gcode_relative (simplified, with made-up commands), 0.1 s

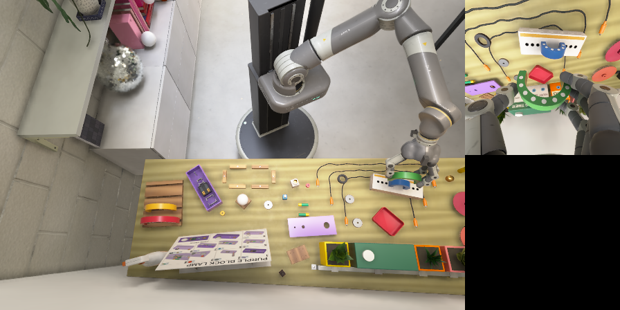R 640 209 204, 42 -18 -89, 56 82 9, 98, tips 0 -59 176, 30 41 178, 0 62 178, -30 41 178. Base. Camera 669 -402 1230, -36 3 -93, 38 92 -12

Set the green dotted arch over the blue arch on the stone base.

G91 G1 X4.1 Y14.8 Z-14.8 A-2.7 B0.0 C-0.9 S82.6
M100 (thumb) 0.0 1.6 0.0
M100 (index) 0.0 -1.3 -0.5
M100 (middle) 0.0 -2.3 0.1
M100 (ring) 0.0 -1.3 -0.5
